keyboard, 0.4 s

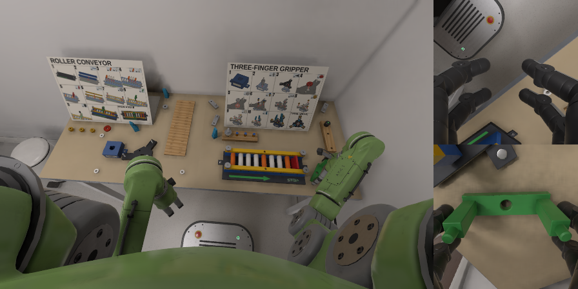R 457 766 268, 0 100 0, 57 0 82, 105, tips 18 -61 147, 18 61 147, -18 61 147, -18 -61 147. L -163 656 136, 0 100 0, -66 0 75, 31, tips 18 24 146, 18 -24 146, -18 -23 146, -18 23 146. Base. Camera 797, 0 88 47, 100 0 0

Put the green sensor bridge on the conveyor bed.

R> f1 w1 x13 thumb 0 8 0 index 0 -8 0 middle 0 -8 0 ring 0 9 0
